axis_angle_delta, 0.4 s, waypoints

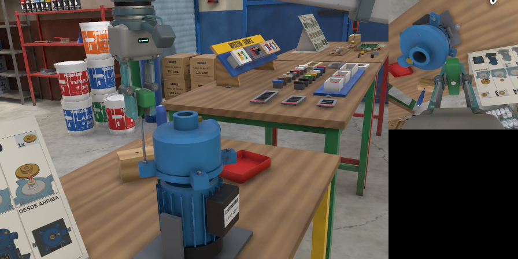R 872 223 301, 3 1 -100, 40 92 2, 20. Base. Camera 490 680 451, 50 -81 -31, -86 -51 -5

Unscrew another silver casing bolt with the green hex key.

position: 0.1 -0.2 -0.4; rotation: 0.00 0.00 1.00 63.3; gripper: 1.1
base: 0.0 0.0 0.0
